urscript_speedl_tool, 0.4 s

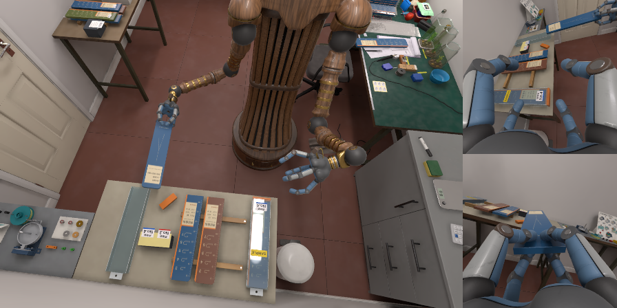R -393 1149 734, -10 -10 -99, -88 48 5, 22, tips 0 -22 174, 17 -3 175, -2 20 174, -20 1 174. L 258 966 355, -89 43 -15, -33 -39 86, 120, tips 0 70 179, 69 0 179, 0 -69 179, -69 0 179. Base. Camera 1262, 0 90 43, 100 0 0

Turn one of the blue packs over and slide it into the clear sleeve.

speedl(in_tool([-0.017, 0.161, -0.140, -0.01, -0.05, 0.57]), a=5) # right
rq_move(246) # right
set_thumb([0.000, 0.000, 0.000]) # right
set_index([0.000, 0.000, 0.000]) # right
set_middle([0.000, 0.000, 0.000]) # right
set_ring([0.000, 0.000, 0.000]) # right
speedl(in_tool([0.000, 0.000, 0.000, 0.00, 0.00, 0.00]), a=5) # left
rq_move(98) # left
set_thumb([0.000, 0.000, 0.000]) # left
set_index([0.000, 0.000, 0.000]) # left
set_middle([0.000, 0.000, 0.000]) # left
set_ring([0.000, 0.000, 0.000]) # left
set_base([0.000, 0.000, 0.000])
